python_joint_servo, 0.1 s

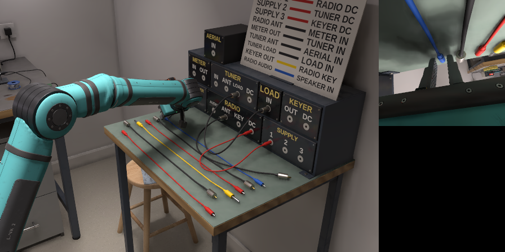R joints -6 28 80 50 66 -92, 943 249 19, 13 72 -68, -98 18 0, 21. Camera 15 -841 688, 62 64 -45, 72 -70 -1
arm.servo_j([-0.103, 0.483, 1.388, 0.875, 1.156, -1.614])
arm.gripper.move(0.021)

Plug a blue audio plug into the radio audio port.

arm.servo_j([-0.104, 0.483, 1.392, 0.876, 1.153, -1.616])
